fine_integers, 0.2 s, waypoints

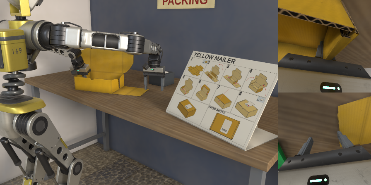R 491 -433 34, 0 0 -100, -13 99 0, 81. L 459 18 22, 40 5 -91, -11 99 0, 9. Base. Camera -803 -1037 438, 84 45 -29, 47 -88 -1
49078,-43349,3405,2032,-31344,45,8082,45898,1841,2190,-1550,27179,351,946,0,0,0

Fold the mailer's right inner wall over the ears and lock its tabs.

49251,-43489,3189,1821,-31319,7,8082,46139,1975,980,-1516,26989,346,884,2,1,1
